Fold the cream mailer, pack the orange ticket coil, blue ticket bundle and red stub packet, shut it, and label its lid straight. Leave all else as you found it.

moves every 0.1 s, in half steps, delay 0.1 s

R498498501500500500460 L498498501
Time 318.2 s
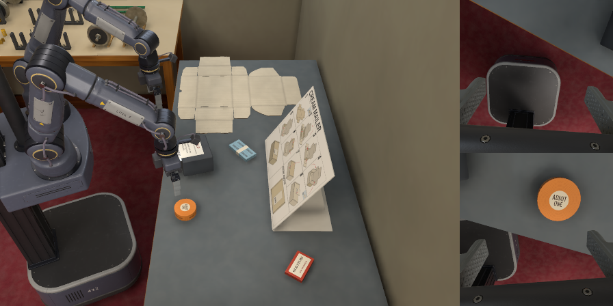C545 R452742462500600500540500408110e389636459 L429730551500600500540500408110e361640575

R496496502499496498460 L500498504495500498500
R495490504498488496460 L505500511489500494500
R491484515498478495460 L512498523481500491500
R484482527497468493464 L521498532470500487500
R475486542496464491500 L527496541465500485500
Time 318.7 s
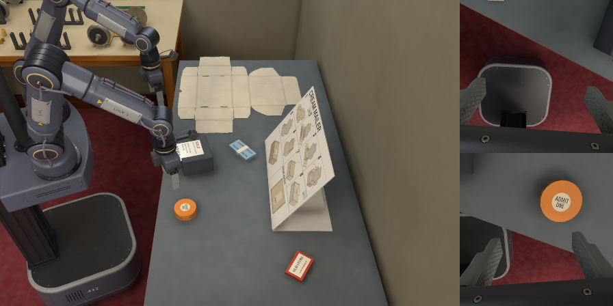C545 R451740464503600499549498413071e387635458 L431730553504599490539490409110e360640579

R465488555495462489500 L530496548464500483500
R458490567497462488500 L530494548467500484500
R450492579498462490500 L531494550465500485500
R446496585496464491500 L530492548464500483500
R443498593496462491500 L531494550464500483500
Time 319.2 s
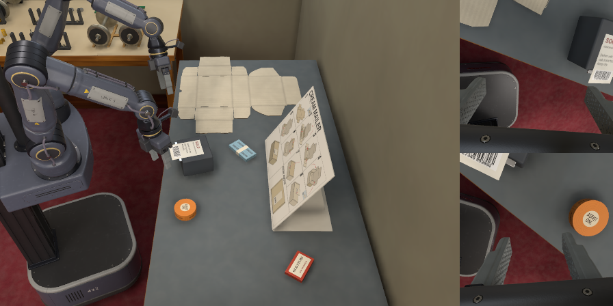C545 R442738480512599498575490435056e378632457 L439729565517590460536456417110e358643597

R441500594496464491500 L530494548465500485500
R440502595497466493500 L530492548465500485500
R439502598497466493500 L530492548464500483500
R440502597499466492500 L528492542465500485500
R439504598499466492500 L523492536470500487500
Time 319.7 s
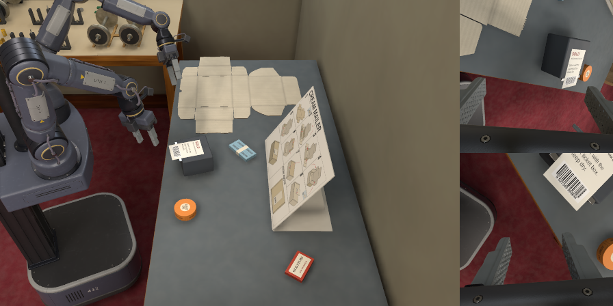C545 R427738505521598500590481462056e375631458 L447727577528570434527429436110e359653614

R440504595497468493500 L516492526475500489500
R440504595497468493500 L508494514486500493500
R440504597499466492500 L502498505494500496500
R439504599499466492500
R440502597499466492500
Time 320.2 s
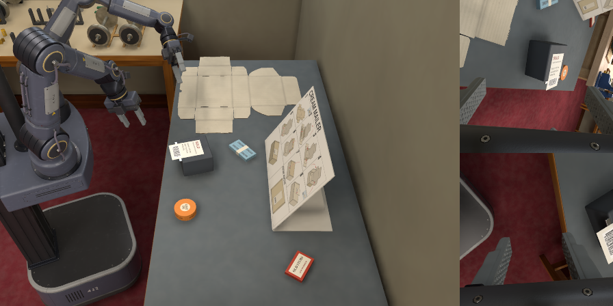C545 R412739530527596504596473490056e381631469 L451726582532557425522418447110e360661623

R440502595496464491500
R441502594496462491500
R441502594498462490500
R445502588498462490500
R455500571499468492500
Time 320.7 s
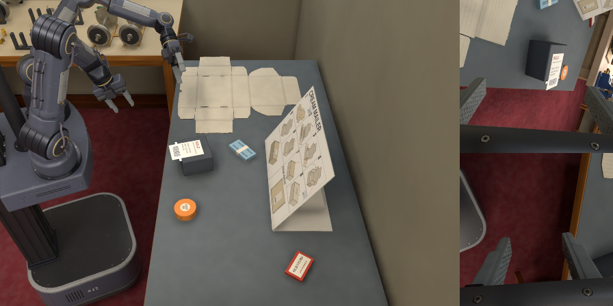C545 R397740555533594511591466522056e383632489 L451726582532557425522418447110e360661623

R466498552498474495500
R483498530498484496500
hold
R497500499
hold
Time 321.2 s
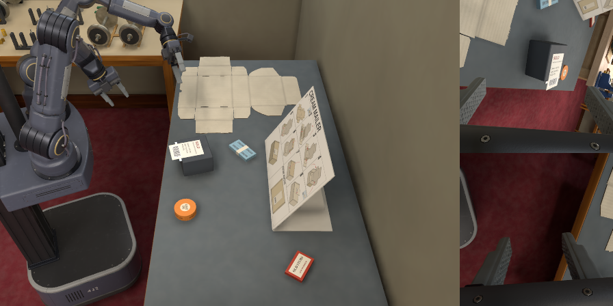C545 R391740565535593514585463537056e382634499 L451726582532557425522418447110e360661623

hold
R499498498
hold
R498496496 L497498497
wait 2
L499498498
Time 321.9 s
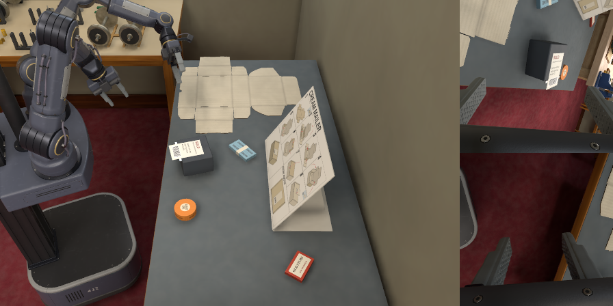C545 R391740564535593514585463536056e382633499 L450726582532557425522418447110e360661623

hold
B500501499
B503505496
B508514490
B514524483
B519534476
B525542470
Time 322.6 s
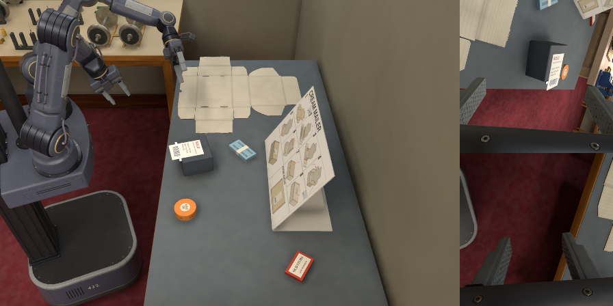C545 R393740568535593514586463534056e382633503 L453726584530558424521418446110e363661627

B528547466
B532553461
B535557457
B537560456
B537560456
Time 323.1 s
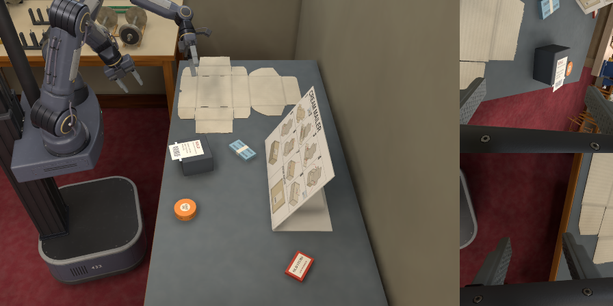C545 R403740587536593509590463523056e385633524 L465726596520557421514418444110e381661650

B536560456
B534557458
B532554461
B530550464
B525543469
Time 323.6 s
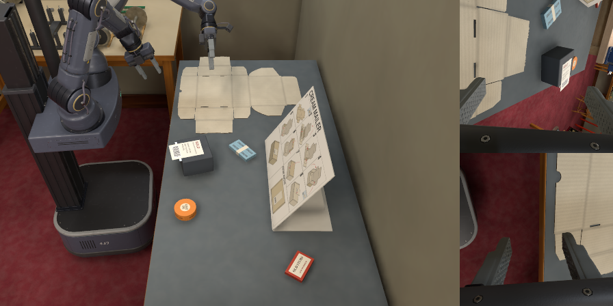C545 R419740609537593503592463509056e391633549 L481726608508557419505418443110e407661674

B521535474
B516527480
B510517488
hold
hold
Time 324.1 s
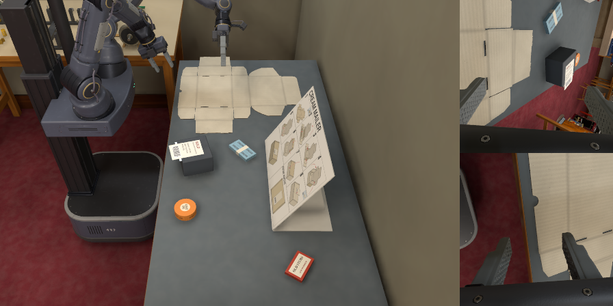C545 R429740620537593500593463501056e396633562 L491726614501557418501418443110e422661686

hold
hold
hold
hold
hold
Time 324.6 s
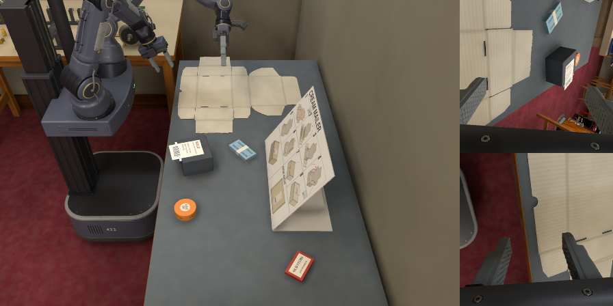C545 R429740620537593500593463501056e396633562 L491726614501557418500418443110e422661686

hold
R497504499 L497504499
R497518499e502518499 L497516499e502520499
R499534498e502536499 L499534498e502538499
R499546498e500546500 L499546498e502548499
R500546500e501546502 L499546498e502548499
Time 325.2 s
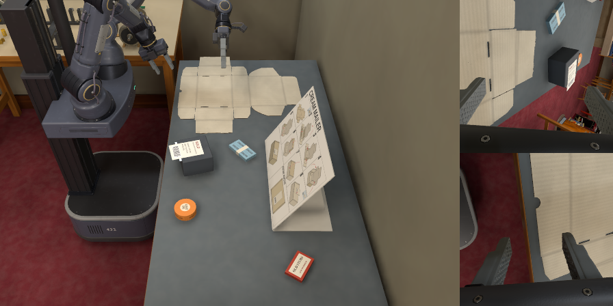C545 R429744620537593500593463501056e396637563 L491730614501557418500418443110e423664686

R497540499e499546498 L497540499e500544500
R497522499e499530494 L497522499e499530498
hold
hold
hold
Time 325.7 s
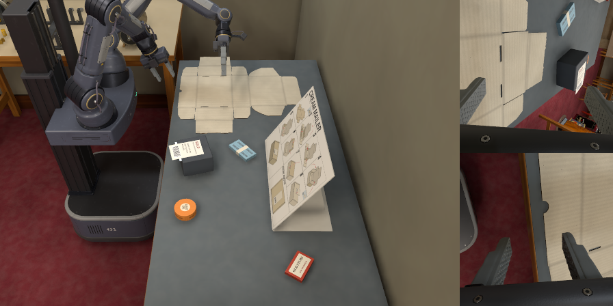C545 R429752620537593500593463501056e396646562 L491738614501557418500418443110e422673686

hold
hold
R503516497 L503520497
R508534494500498500500 L509542496500498500500
R516556491 L516570493
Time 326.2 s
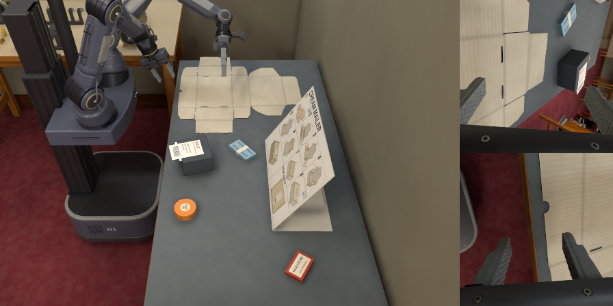C545 R430754619537593500593463501056e396646563 L491741613501557418500418443110e423673686

R519568489502498499500 L518582492500498500500
R514570492 L513578494
R506560493 L505560498500498500500
R499542498 L499540498
R499530498 L497528497
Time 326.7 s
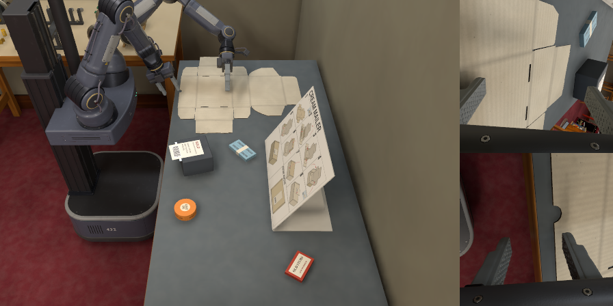C545 R433770618537593501593463502056e403651573 L495758612502557418502418443110e430684685

R499516498
R499506498 L497516497
L486514498
L472514497
L452514495
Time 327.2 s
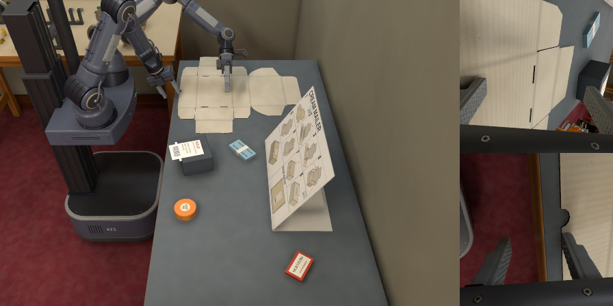C545 R433773618537593501593462502056e404652577 L494760612503558418500418442108e431685686

L437514495
L437514495
L450514496
L467514495
hold
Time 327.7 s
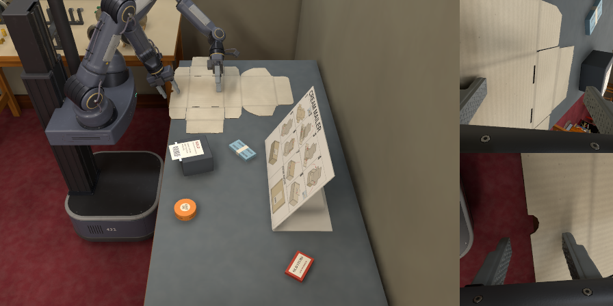C545 R433773618538593501593462502056e404652576 L485760612504558418499418442108e426680690

hold
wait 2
R506498499
R515496500
R526496499
R531492501
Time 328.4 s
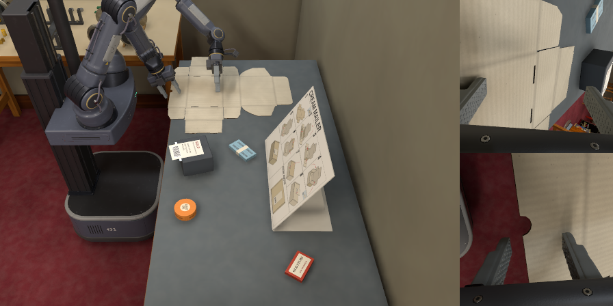C545 R434773618538593501593462502056e405652576 L484760612504558419499418442108e425680690

R529472500
R524448500500500500496
R539436500501500502500
R553442500499500507485
R557470501499502518500
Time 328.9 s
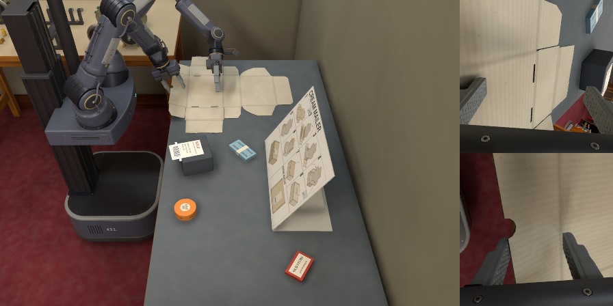C545 R440765618535594501594465503055e406651568 L484759612505558419499419442107e425680690

R548506500499502527495
R528532499500500535500
R513544499501500537497 L486510493
R505544498500500530500 L486490493
R504536498499500522463 L487466495
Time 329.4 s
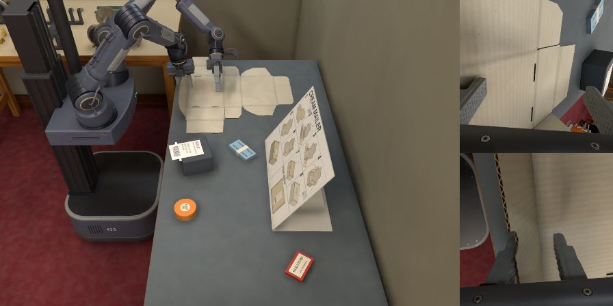C545 R449766618511599500599489502037e419660561 L484760613504558419499419442108e425680690

R502518499499500512500 L495432502
R495510498499500507500 L513404518498498501500
L534420546501496497500
L553452570500494496500
L567474586500492496500
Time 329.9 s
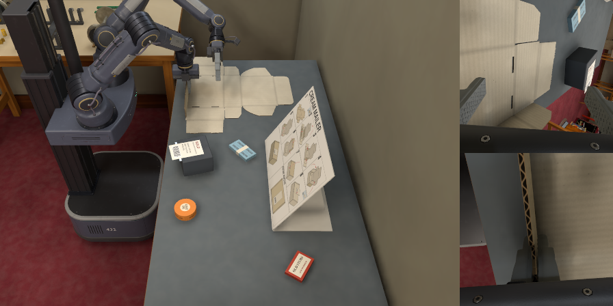C545 R451770618501600500600499502003e424665561 L486744616504558419501418442110e420672690

L570480589500492496500
L567482586501492493500
L568482588501492493500
L567482586501492493500
L567484586502490495500
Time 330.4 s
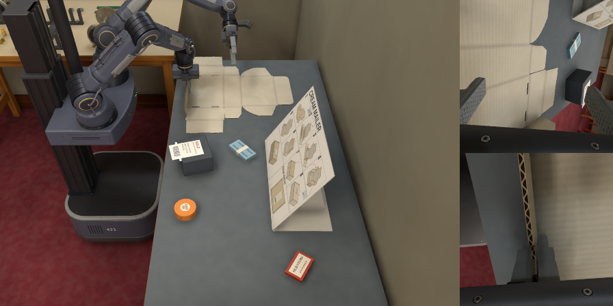C545 R451770618501600500600499502003e424664561 L504738639512558419501419442110e423678693

L554486568502492495500
L540488550
L520492524501498497500
hold
L499498498
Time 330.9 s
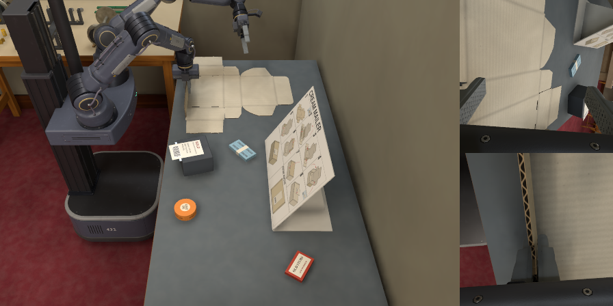C545 R451770618501600500600499502003e424664561 L516736655518558421501419441110e429688693

hold
hold
R496500491503500503500 L497516497
R497490484509500505500 L498538496
R502478475516500506500 L498564496
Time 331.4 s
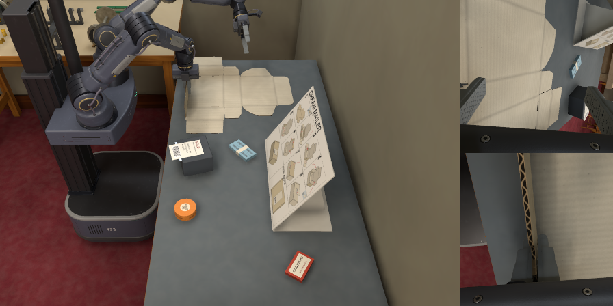C545 R451770618501600500600499502003e424664560 L517736655519558421501419441110e429688693

R504468470518500507500 L498578495497500499500
R505470472518502505500 L497580484491500500500
R502478479512502503500 L498562466484500498500
R501488488508500503500 L498532446475502498500
R500498496502500504500 L497498435469504494500
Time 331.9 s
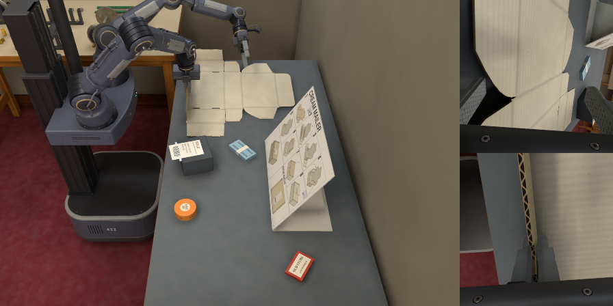C545 R452764612497599512600502503003e422662548 L517754652519553417501416446110e431697696

R498514501494500511500 L490480448471506484500
R497530503487500519500 L482476469475508474500
R497544503481498522500 L474476485483510466500
R499548503480496520500 L472478495486510464500
R499534503489496514500 L471478500490510463500
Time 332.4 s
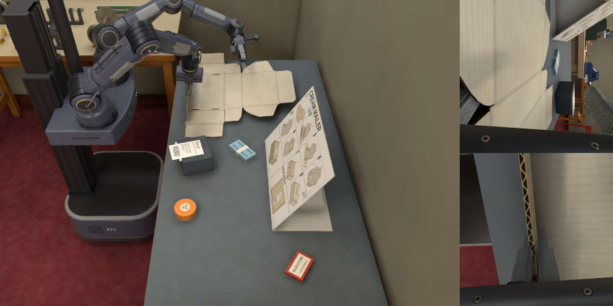C545 R452768612487599504599513502003e427667552 L514752641520530407484407466110e430703700

L472480501490512463500
L472482501493512464500
L469484503493510464500
L465482505496510462500
L464484503499510463500
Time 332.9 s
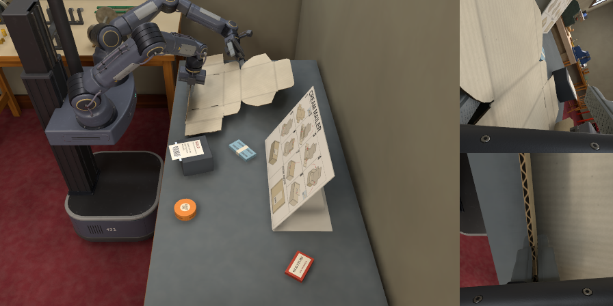C545 R452770612481598499598519501003e430671555 L507747642518516403452416477110e425705708

L463486501501512462500
R497522497500498496500 L461488502502512464500
R497522497502498484500 L459490501502512464500
R497524499501498469500 L456490500503510463500
R499524498500500461500 L453496499504508465500
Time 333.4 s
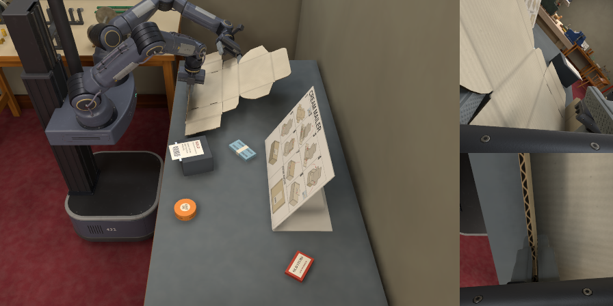C545 R452770612484599499599516502003e429669555 L498744643514511402424437482110e420705714

R501526497502500460500 L452502495504508465500
R503526497502500460500 L449508494504508465500
R505524498502502460500 L446510491503508468500
R505522498500504461500 L443510490504508470500
R505520498500504461500 L448508491503506468500
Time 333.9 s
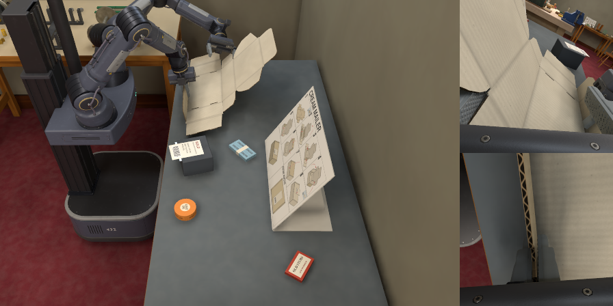C545 R451770612517598501598483504003e418658560 L489743644512512402406468484110e413704720

R505518498500502470500 L450510492507506466500
R505518498499502478500 L447518493509504465500
L442522493509502467500
R505516496498502496500 L438526495512502468500
L445524494512502477500
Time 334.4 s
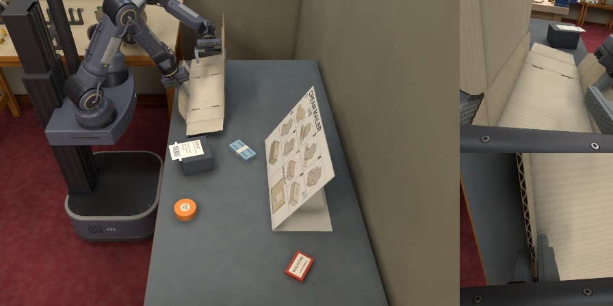C545 R451771612541591502591459503003e407653572 L475747644514514402401501486110e402703726

R505516496 L452520495510502487500
L468514497
hold
hold
hold
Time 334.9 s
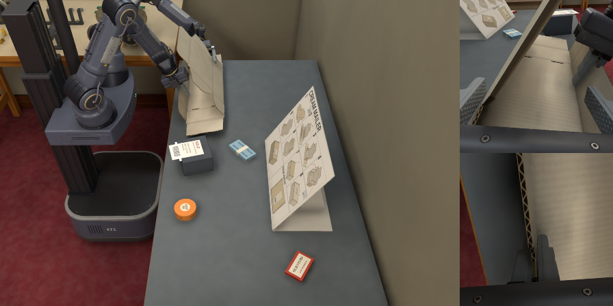C545 R451771612541591502591459503003e407652572 L466750643515518403402513487110e395702729

R505518496497502499500 L520496500501502508500
R505518496498502495500 L542488501501504517500
R505516496499502494500e501510526 L563484503502506525500
R505516496498502495500e503508521 L567484503506508532500
L558490502508510538500
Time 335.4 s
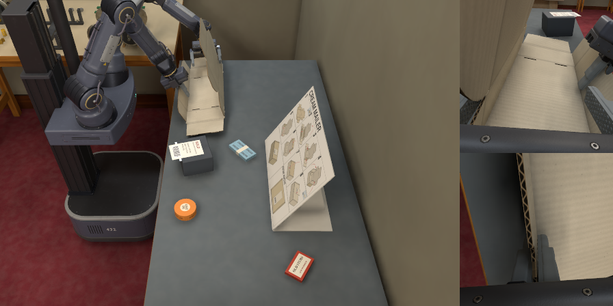C545 R451771612545589502589455503003e405652574 L473749644511520403401504490110e402701726

R503516497 L540498502511510539500
L526506504513510538500
L522510505516510537500
L515520509517510534500
L510528517521510532500
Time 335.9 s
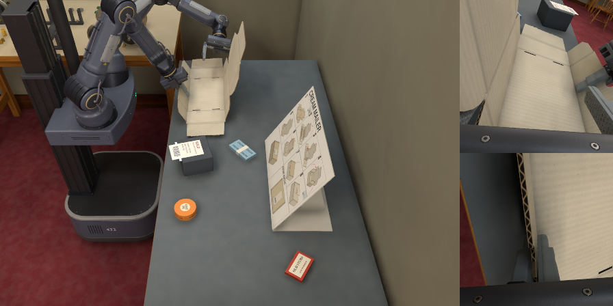C545 R451771612546589502589454503003e405652575 L484748645494531405404472497110e417699714

L503532540522506530500
L496528561522502525500
L485518564519500509500
L472506554513504490500
L462498532507508473500
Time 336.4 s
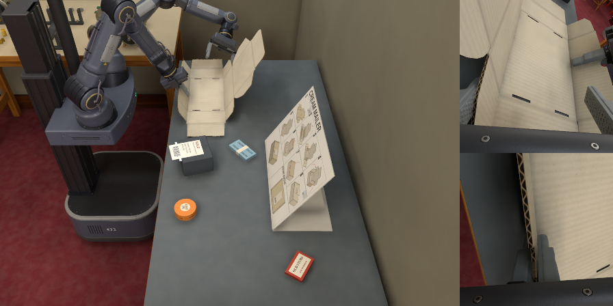C545 R451771612546589502589454503003e405652575 L484755656481545413413452494110e422700709

L455498511506510464500
R502516495499502503500 L446500487507508462500
L441502467509506465500
L458504444509504467500
L483506433507502473500
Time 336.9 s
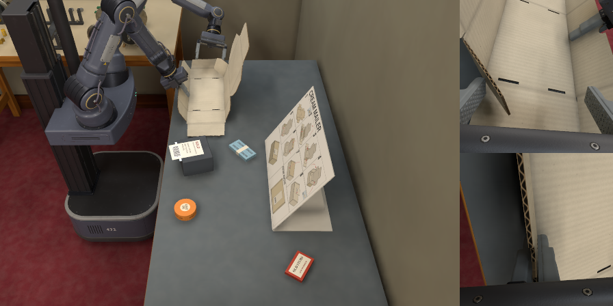C545 R451771612546589502589454503003e405652575 L472756658490555417402479497110e409688716

L504506450503500477500
L515506485503500481500
L511498543501500487500
L499490586500500489500
L475492601499500487500
